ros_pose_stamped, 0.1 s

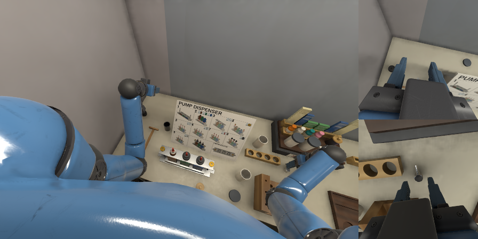R 457 -526 871, 0 0 -100, 8 -100 0, 42. L 542 312 1124, 71 3 -70, 4 -100 0, 51. Base. Head 18 58. Camera 96 21 1654, 50 16 -85, 31 -95 0
right_pose: {position: {x: 0.4565, y: -0.5262, z: 0.8710}, orientation: {x: -0.999, y: -0.041, z: -0.001, w: 0.001}}
right_gripper: {position: 0.0421}
left_pose: {position: {x: 0.5424, y: 0.3123, z: 1.1240}, orientation: {x: -0.923, y: -0.016, z: -0.384, w: 0.009}}
left_gripper: {position: 0.0508}
base: {forward: 0.0000, left: 0.0000, turn_left: 0.000}
head: {pan: 0.310, tilt: 1.017}

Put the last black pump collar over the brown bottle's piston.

right_pose: {position: {x: 0.4553, y: -0.5260, z: 0.8665}, orientation: {x: -0.999, y: -0.046, z: 0.000, w: 0.001}}
left_pose: {position: {x: 0.5424, y: 0.3123, z: 1.1234}, orientation: {x: -0.923, y: -0.016, z: -0.384, w: 0.009}}
base: {forward: -0.0001, left: 0.0000, turn_left: 0.000}
head: {pan: 0.308, tilt: 1.017}
